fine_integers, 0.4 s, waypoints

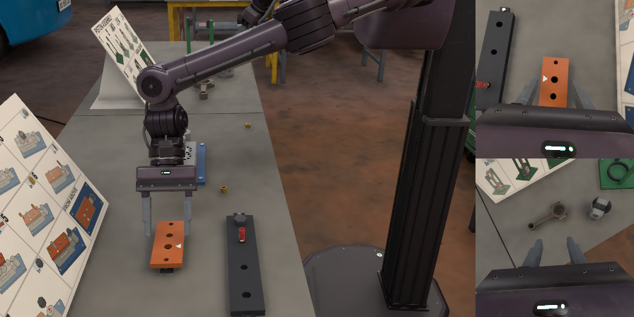R 463 -369 200, 51 -19 -84, -34 -94 0, 45. L 545 530 47, -6 55 -83, 99 11 0, 62. Base. Camera 369 1248 576, 5 -89 -46, -100 -6 0
46313,-36898,20000,28747,-5052,8521,4470,54528,53013,4718,-17724,-19753,-5331,6230,0,0,0

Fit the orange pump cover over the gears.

46323,-36899,19998,28740,-5048,8523,4470,54525,52959,2960,-17745,-19752,-5335,8041,-2,2,3
